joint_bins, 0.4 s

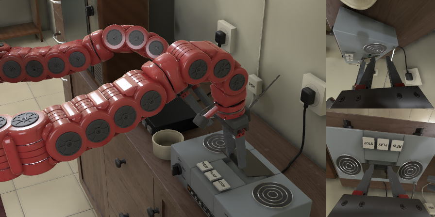R joints 38 32 -19 4 4 -34 2, 745 -260 126, 17 0 -98, 0 100 0, 40. L joints 28 26 -25 7 21 -25 -40, 770 -104 143, 37 -65 -66, 87 50 0, 31. Torso joints 583. Camera 180 -1065 839, 36 78 -51, 90 -43 -1

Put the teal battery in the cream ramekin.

127 128 129 131 126 133 128 120 126 129 129 127 130 129 127 99 128
